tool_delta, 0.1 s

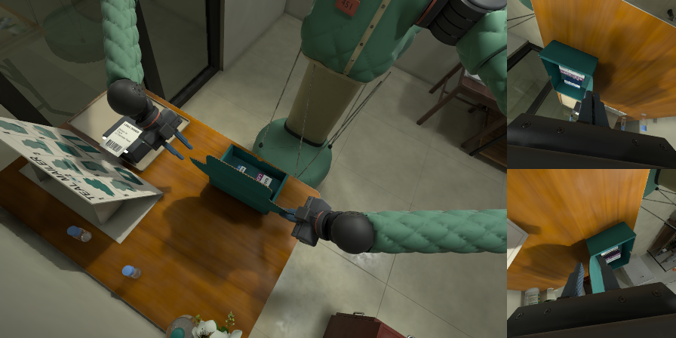R -126 674 390, 59 77 -22, 56 -20 80, 30. L 171 673 208, -50 76 41, -45 17 -88, 2. Base. Camera 1565, 11 89 45, 99 -12 0

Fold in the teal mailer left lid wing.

R494487501496498490500 L501501500500500500498
